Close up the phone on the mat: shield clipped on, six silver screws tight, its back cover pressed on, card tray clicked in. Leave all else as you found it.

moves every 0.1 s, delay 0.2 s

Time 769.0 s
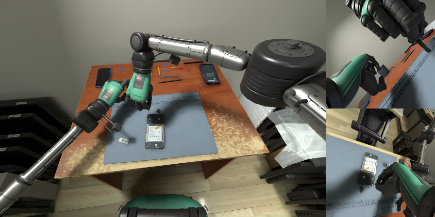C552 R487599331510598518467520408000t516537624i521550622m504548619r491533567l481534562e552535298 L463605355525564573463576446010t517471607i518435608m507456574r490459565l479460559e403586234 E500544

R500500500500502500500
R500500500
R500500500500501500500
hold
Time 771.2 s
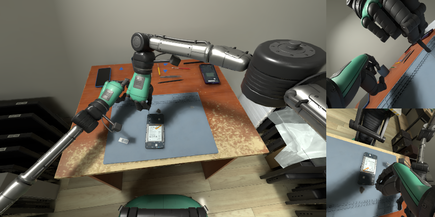C552 R488599331511598518464521409000t516537624i521549622m504548619r491533567l481534562e553535298 L463605355525564573463576446010t517471607i518435608m507456574r490459565l479460559e403586234 E500544

R499501500499512500500
R499501500499515500500
R499501500500517500500e510497501
R500501500500517500500
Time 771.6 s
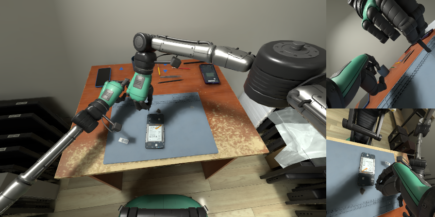C552 R487599331513598515451520415000t516537624i521549622m504548619r491533567l481534562e555536298 L463605356525564573463576446010t517471607i518435608m507456574r490459565l479460559e403586234 E500544

R500500501500517500500
R499500500500517500500
R499500500500517500500
R499501500500517500500
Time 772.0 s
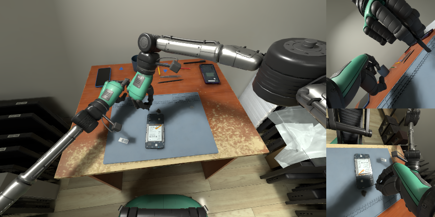C552 R487599331517598512433521429000t516537624i521549622m504548619r491533567l481534562e559534298 L463605355525564573463576446010t517471607i518435608m507456574r490459565l479460559e403586234 E500544

R499501501500517500500
R499500500500517500500
R500500501500517500500e511496499
R499501500500517500500
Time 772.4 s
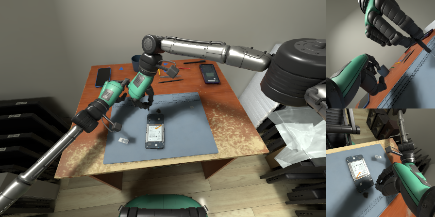C552 R487599331520598508416521449000t516537624i521550622m504548619r491533567l481534562e564534298 L463605355525564573463576446010t517471607i518435608m507456574r490459565l479460559e403586234 E500544

R499500501500517500500
R499500501500516500500
R500500501500514500500
R500500500500511500500
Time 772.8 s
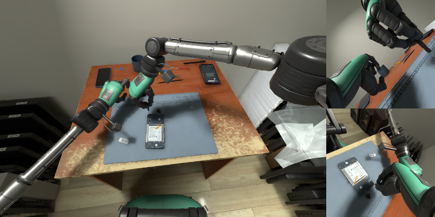C552 R486599331521598503408521467000t516537624i521550622m504548619r491533567l481534562e567533298 L463605356525564573463576446010t517471607i518435608m507456574r490459565l479460559e403586234 E500544

hold
R500501500500502501500
hold
hold
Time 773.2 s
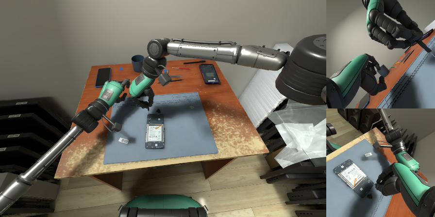C552 R486599331521598501405520477000t516537624i521550622m504548619r491533567l481534562e569533297 L463605355525564573463576446010t517471607i518435608m507456574r490459565l479460559e403586234 E500544

hold
hold
hold
hold
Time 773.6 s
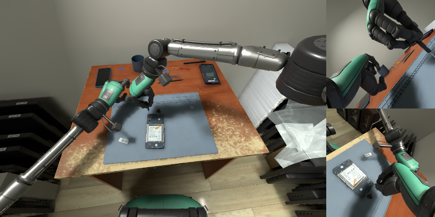C552 R486599331520598501405520477000t516537624i521550622m504548619r491533567l481534562e569533297 L463605355525564573463576446010t517471607i518435608m507456574r490459565l479460559e403586234 E500544

hold
hold
hold
hold
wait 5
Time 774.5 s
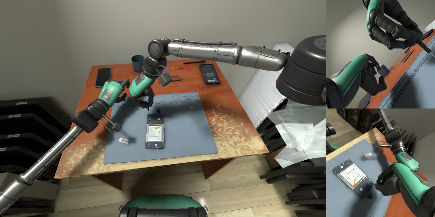C552 R486599331520598501405520477000t516537624i521550622m504548619r491533567l481534562e569533297 L463605355525564573463576446010t517471607i518435608m507456574r490459565l479460559e403586234 E500544

hold
hold
hold
hold
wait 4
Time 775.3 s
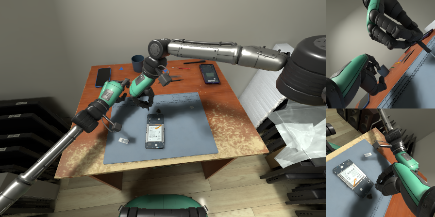C552 R486599331520598501405520477000t516537624i521550622m504548619r491533567l481534562e569533297 L463605355525564573463576446010t517471607i518435608m507456574r490459565l479460559e403586234 E500544

hold
hold
hold
hold
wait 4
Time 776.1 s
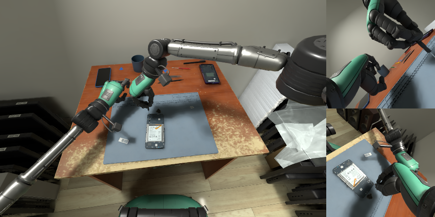C552 R486599331520598501405520477000t516537624i521550622m504548619r491533567l481534562e569533297 L463605355525564573463576446010t517471607i518435608m507456574r490459565l479460559e403586234 E500544

hold
hold
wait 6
R500499501499501500500
R500498501
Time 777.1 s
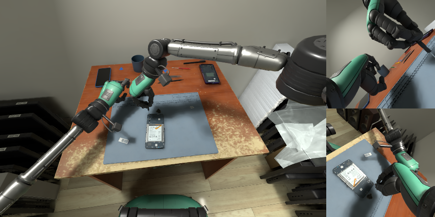C552 R486599331520598501405520477000t516537624i521550622m504548619r491533567l481534562e569533297 L463605355525564573463576446010t517471607i518435608m507456574r490459565l479460559e403586234 E500544

R500497501499498500500
R500497500499492500500
R501498499500482500500e489500502
R501499498500473500500
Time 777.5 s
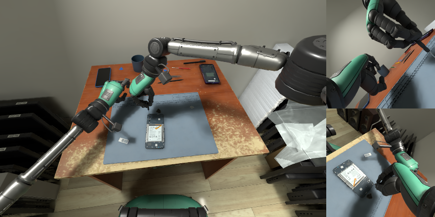C552 R486598331520598501406520473000t516537624i521550622m504548619r491533567l481534562e568533297 L463605355525564573463576446010t517471607i518435608m507456574r490459565l479460559e403586234 E500544

R501499498500461500500
R502500498500453500500
R502500499500448500500e464501501
R502500499500449500500
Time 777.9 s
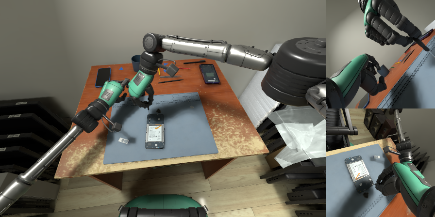C552 R487598331517598510430520432000t516537624i521550622m504548619r491533567l481534562e559535298 L463605355525564573463576446010t517471607i518435608m507456574r490459565l479460559e403586234 E500544

R502499500500455500500
R502500500500465500500
hold
R500501499500496499500
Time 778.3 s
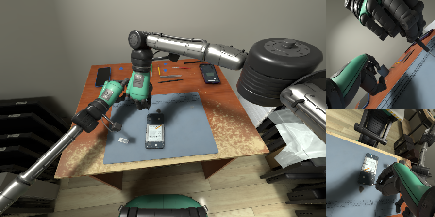C553 R488598331508598518482519403000t516537624i521550622m504548619r491533567l481534562e548534298 L463604355525564573463576446010t517471607i518435608m507456574r490459565l479460559e403586233 E500544

R500501499500505499500
R500502500500507500500
R500501500
hold
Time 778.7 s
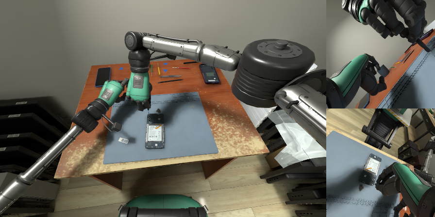C553 R487599331509598518482519403000t516537624i521550622m504548619r491533567l481534562e548535297 L463604355525564573463576446010t517471607i518435608m507456574r490459565l479460559e403586234 E500544

hold
hold
hold
hold
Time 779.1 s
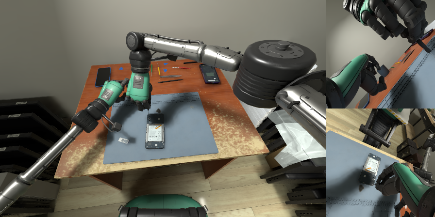C553 R487599331509598518481519404000t516537624i521550622m504548619r491533567l481534562e548535298 L463604355525564573463576446010t517471607i518435608m507456574r490459565l479460559e403586233 E500544

R500499501499501499500
R499499501497503498500
R499499501497504498500
R499500500499504499500
R500500500500503500500
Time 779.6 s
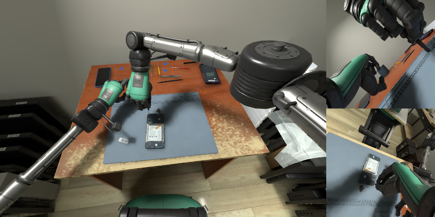C553 R487598331511598515478517404000t516537624i521550622m504548619r491533567l481534562e546535297 L463605355525564573463576446010t517471607i518435608m507456574r490459565l479460559e403586234 E500544

hold
hold
R500500501500502500500
R500499501500503500500
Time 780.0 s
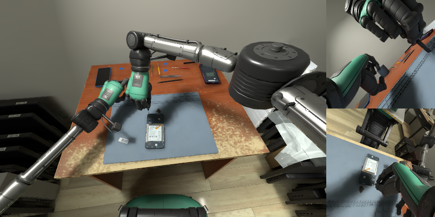C553 R487599331511598514475517405000t516537624i521550622m504548619r491533567l481534562e546536297 L463604355525564573463576446010t517471607i518435608m507456574r490459565l479460559e403586233 E500544

R500499500500503500500
hold
hold
hold
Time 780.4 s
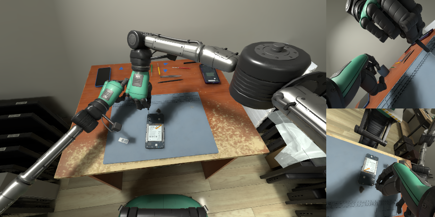C553 R487598332512598514472517405000t516537624i521550622m504548619r491533567l481534562e547536297 L463604355525564573463576446010t517471607i518435608m507456574r490459565l479460559e403586233 E500544

R500500500500502500500
R500500500500503500500
R500500500500503500500
hold
hold
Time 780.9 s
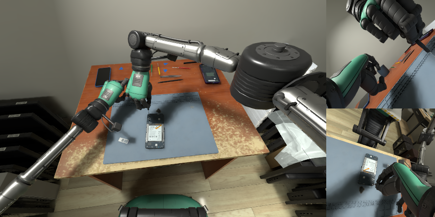C553 R487598332512598513469517406000t516537624i521550622m504548619r491533567l481534562e547536297 L463604355525564573463576446010t517471607i518435608m507456574r490459565l479460559e403586233 E500544

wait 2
R501500500
hold
R500501500
hold
R500500499
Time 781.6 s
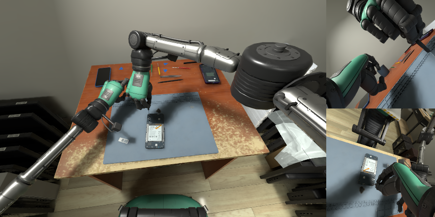C553 R487599332512598513469517406000t516537624i521550622m504548619r491533567l481534562e547536297 L463604355525564573463576446010t517471607i518435608m507456574r490459565l479460559e403586233 E500544

hold
hold
R500499500
hold
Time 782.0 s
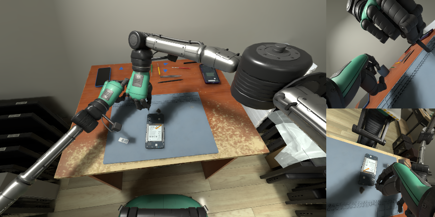C552 R487599332512598513469517406000t516537624i521550622m504548619r491533567l481534562e547536297 L463605355525564573463576446010t517471607i518435608m507456574r490459565l479460559e403586234 E500544

R500498500500501500500
R500499500500502500500
R500499500500502500500
R500500500500502500500
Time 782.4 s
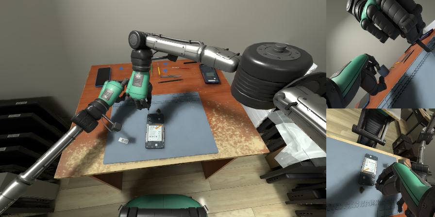C553 R487598332513598513468517407000t516537624i521550622m504548619r491533567l481534562e548536297 L463604355525564573463576446010t517471607i518435608m507456574r490459565l479460559e403586233 E500544

hold
hold
R500500500500502500500
R500500500500504500500
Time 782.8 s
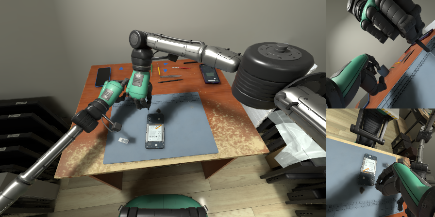C553 R487598332513598513466517407000t516537624i521550622m504548619r491533567l481534562e548536297 L463604355525564573463576446010t517471607i518435608m507456574r490459565l479460559e403586233 E500544

hold
hold
R500499500500502500500
R500499500500504500500
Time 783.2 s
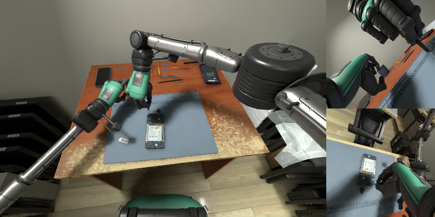C553 R487598332513598512463517409000t516537624i521550622m504548619r491533567l481534562e548536297 L463604355525564573463576446010t517471607i518435608m507456574r490459565l479460559e403586233 E500544

hold
R500500499
hold
hold
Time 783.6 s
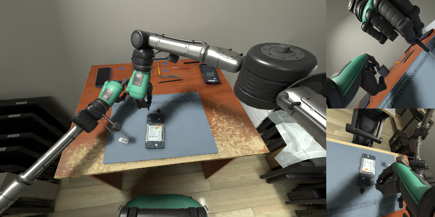C553 R487598332514598512459517410000t516537624i521550622m504548619r491533567l481534562e549536297 L463604355525564573463576446010t517471607i518435608m507456574r490459565l479460559e403586233 E500544

hold
R500500500501502500500
R500500500501504500500
hold
hold
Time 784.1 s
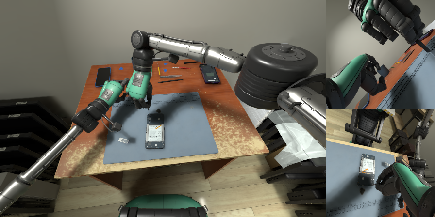C553 R487599332514598512457517411000t516537624i521550622m504548619r491533567l481534562e550536298 L463605355525564573463576446010t517471607i518435608m507456574r490459565l479460559e403586233 E500544

R500499500499502500500
R500499500499504500500
hold
hold
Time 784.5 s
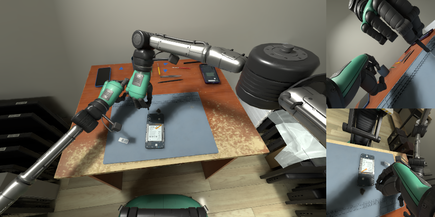C553 R487598332515598511454517413000t516537624i521550622m504548619r491533567l481534562e551536298 L463605355525564573463576446010t517471607i518435608m507456574r490459565l479460559e403586233 E500544

R500500500501502500500
R500500500501504500500
hold
hold
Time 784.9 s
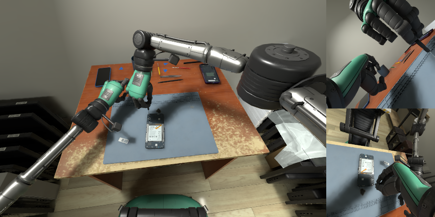C553 R487598332515598511450517415000t516537624i521550622m504548619r491533567l481534562e552536298 L463604355525564573463576446010t517471607i518435608m507456574r490459565l479460559e403586233 E500544

hold
R500500500500502500500
R499500499500504500500
hold
R500499500
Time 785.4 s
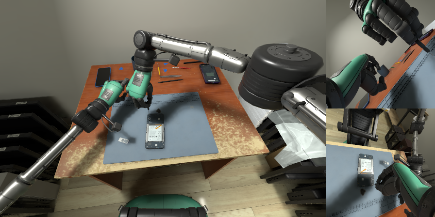C553 R487599332515598511448517416000t516537624i521550622m504548619r491533567l481534562e552537298 L463605355525564573463576446010t517471607i518435608m507456574r490459565l479460559e403586233 E500544

hold
hold
hold
R500500500500502500500
R500500500500504500500
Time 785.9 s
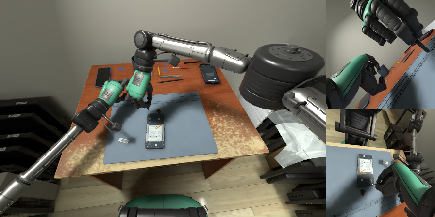C553 R487598332515598511447517417000t516537624i521550622m504548619r491533567l481534562e553537298 L463605355525564573463576446010t517471607i518435608m507456574r490459565l479460559e403586233 E500544

hold
hold
R500499499500502500500
R500499499500504500500
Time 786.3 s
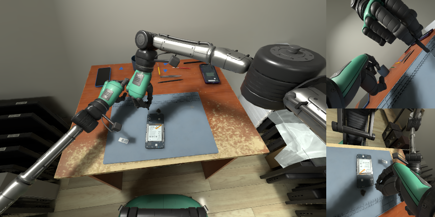C553 R487598332516598510444517419000t516537624i521550622m504548619r491533567l481534562e553537298 L463604355525564573463576446010t517471607i518435608m507456574r490459565l479460559e403586233 E500544

hold
R500500500
Re499496500
hold
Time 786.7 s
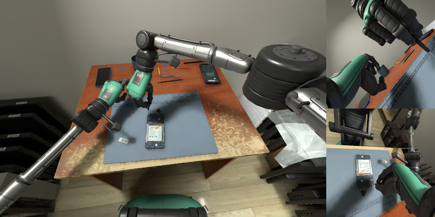C553 R487598331516598510441517421000t516537624i521550622m504548619r491533567l481534562e554537298 L463604355525564573463576446010t517471607i518435608m507456574r490459565l479460559e403586233 E500544

hold
hold
hold
R500500500
hold
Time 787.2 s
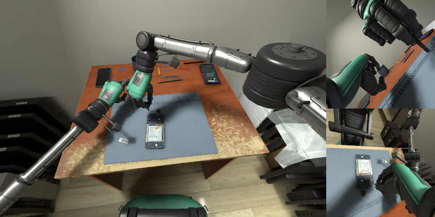C552 R487599332516598510441517421000t516537624i521550622m504548619r491533567l481534562e554536298 L463605356525564573463576446010t517471607i518435608m507456574r490459565l479460559e403586234 E500544

R500501499
hold
hold
hold
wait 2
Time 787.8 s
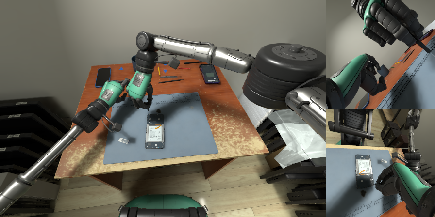C552 R487599331516598510441517421000t516537624i521550622m504548619r491533567l481534562e554536298 L463605355525564573463576446010t517471607i518435608m507456574r490459565l479460559e403586234 E500544

hold
hold
hold
hold
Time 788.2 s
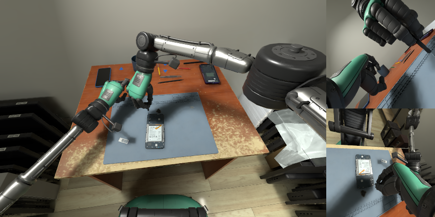C552 R487599331516598510441517421000t516537624i521550622m504548619r491533567l481534562e554536298 L463605355525564573463576446010t517471607i518435608m507456574r490459565l479460559e403586234 E500544

hold
hold
hold
hold
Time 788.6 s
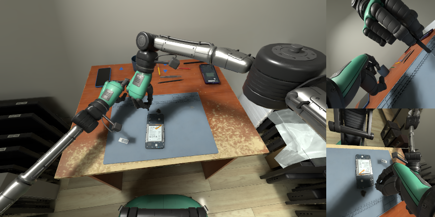C552 R487599331516598510441517421000t516537624i521550622m504548619r491533567l481534562e554536298 L463605355525564573463576446010t517471607i518435608m507456574r490459565l479460559e403586234 E500544

R500500500
hold
hold
hold
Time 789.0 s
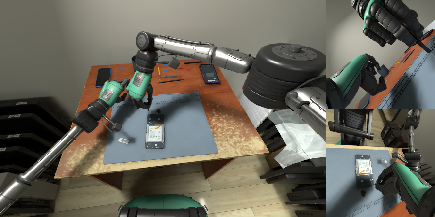C552 R487599331516598510441517421000t516537624i521550622m504548619r491533567l481534562e554536298 L463605355525564573463576446010t517471607i518435608m507456574r490459565l479460559e403586234 E500544

hold
hold
hold
hold
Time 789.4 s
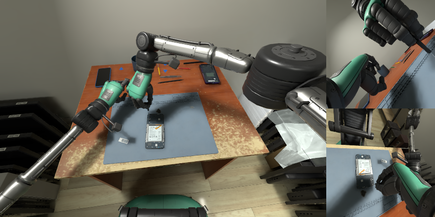C552 R487599331516598510441517421000t516537624i521550622m504548619r491533567l481534562e554536298 L463605355525564573463576446010t517471607i518435608m507456574r490459565l479460559e403586234 E500544

hold
hold
hold
hold
hold
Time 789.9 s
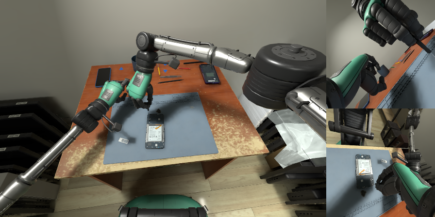C552 R487599331516598510441517421000t516537624i521550622m504548619r491533567l481534562e554536298 L463605355525564573463576446010t517471607i518435608m507456574r490459565l479460559e403586234 E500544

hold
hold
hold
hold
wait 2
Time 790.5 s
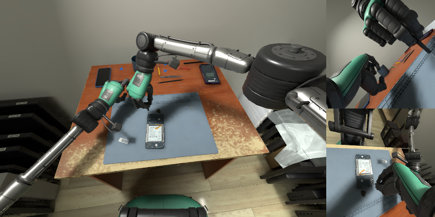C552 R487599331516598510441517421000t516537624i521550622m504548619r491533567l481534562e554536298 L463605355525564573463576446010t517471607i518435608m507456574r490459565l479460559e403586234 E500544

hold
hold
hold
hold
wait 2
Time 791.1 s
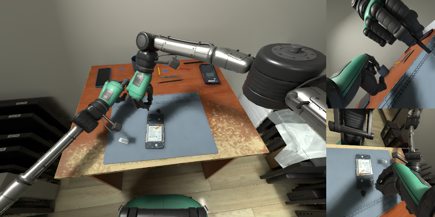C552 R487599331516598510441517421000t516537624i521550622m504548619r491533567l481534562e554536298 L463605355525564573463576446010t517471607i518435608m507456574r490459565l479460559e403586234 E500544

R500499500
R500498500
R500498500500501500500
R500498500500502500500
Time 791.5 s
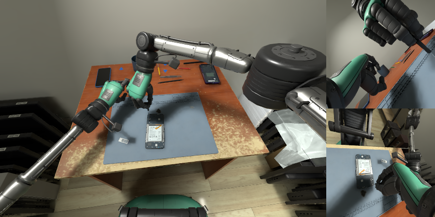C552 R487599332516598510441517421000t516537624i521550622m504548619r491533567l481534562e554536298 L463605355525564573463576446010t517471607i518435608m507456574r490459565l479460559e403586234 E500544

R500499500500502500500
R500500500500502500500
hold
hold
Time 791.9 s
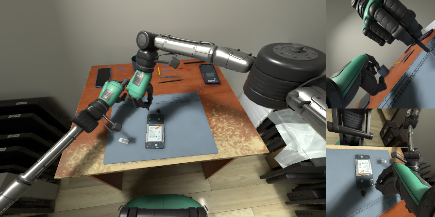C552 R487599332516598509439517422000t516537624i521550622m504548619r491533567l481534562e555536298 L463605355525564573463576446010t517471607i518435608m507456574r490459565l479460559e403586234 E500544

hold
R501499500500502500500
R501499500500504500500
hold
hold
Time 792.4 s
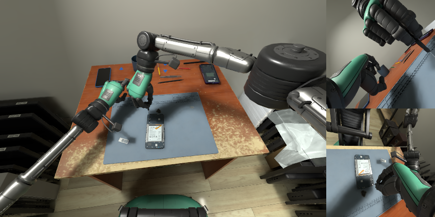C552 R487599332517598509437517424000t516537624i521550622m504548619r491533567l481534562e556536298 L463605355525564573463576446010t517471607i518435608m507456574r490459565l479460559e403586234 E500544

hold
R500500500500502500500
R500500500500504500500
hold
hold
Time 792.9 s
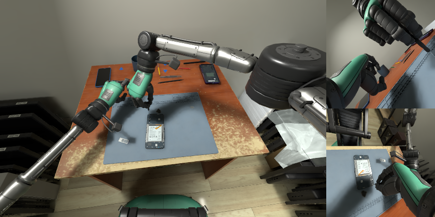C552 R487599332517598508435517426000t516537624i521550622m504548619r491533567l481534562e556536298 L463605355525564573463576446010t517471607i518435608m507456574r490459565l479460559e403586234 E500544

hold
R500499500500502500500
R500499500500504500500
hold
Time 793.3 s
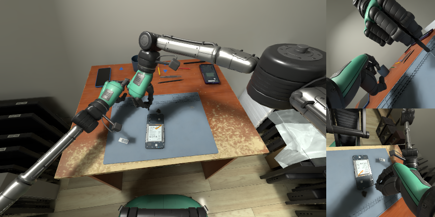C552 R487599332517598508433517428000t516537624i521550622m504548619r491533567l481534562e557537298 L463605355525564573463576446010t517471607i518435608m507456574r490459565l479460559e403586234 E500544

R500500500
hold
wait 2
R500500500500502500500
R500500500500504500500
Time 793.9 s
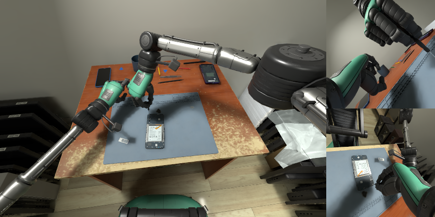C552 R487599332517598507431517430000t516537624i521550622m504548619r491533567l481534562e557537298 L463605355525564573463576446010t517471607i518435608m507456574r490459565l479460559e403586234 E500544

hold
hold
hold
R500499500500501500500
